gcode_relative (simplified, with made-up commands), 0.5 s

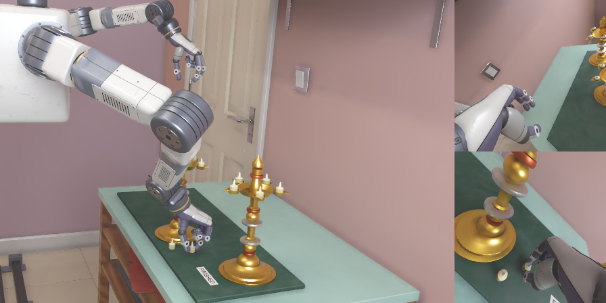R 437 -197 828, 0 -1 -100, 98 18 0, 5, tips 15 33 124, 16 61 125, 7 44 72, -10 40 63, -21 39 57. L 538 200 1233, 0 0 -100, -87 50 0, 36, tips 15 -21 125, 24 -72 126, 6 -73 126, -10 -40 66, -22 -39 60. Base. Camera -83 -1474 1440, 41 88 -24, 91 -40 8

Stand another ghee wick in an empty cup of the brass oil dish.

T1 G91 G1 X-0.1 Y0.0 Z12.4 A0.0 B0.0 C0.0 S0.0
T1 M100 (thumb) 0.5 1.2 0.2
T1 M100 (index) 0.2 -0.8 1.0
T1 M100 (middle) 0.1 0.3 -4.8
T1 M100 (ring) 0.1 -0.1 -3.8
T1 M100 (little) -0.2 0.1 -2.2
T2 G91 G1 X0.0 Y0.0 Z0.0 A0.0 B0.0 C0.0 S36.6
